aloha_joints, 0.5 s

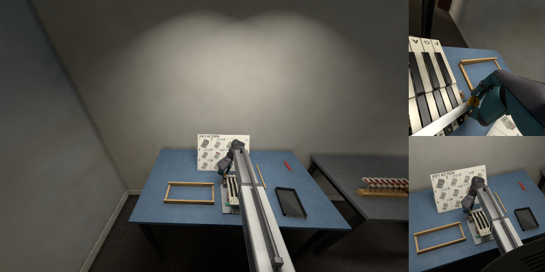R joints 2 86 229 28 -103 -121, 698 49 114, 5 -7 -100, -51 86 -8, 19, tips 15 30 122, 24 63 123, 5 64 123, -8 29 64, -17 31 57. Torso joints 693. Base. Camera 43 174 872, 83 2 -56, 3 -100 0
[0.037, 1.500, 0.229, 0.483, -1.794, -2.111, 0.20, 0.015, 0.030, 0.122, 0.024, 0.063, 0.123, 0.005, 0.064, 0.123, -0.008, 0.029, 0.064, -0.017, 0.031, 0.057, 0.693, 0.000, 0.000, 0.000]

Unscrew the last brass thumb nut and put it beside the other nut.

[-0.010, 1.501, 0.260, 0.332, -1.976, -2.506, 0.04, 0.015, 0.050, 0.114, 0.022, 0.052, 0.120, 0.006, 0.053, 0.118, -0.008, 0.029, 0.062, -0.016, 0.030, 0.058, 0.693, 0.000, 0.000, 0.000]
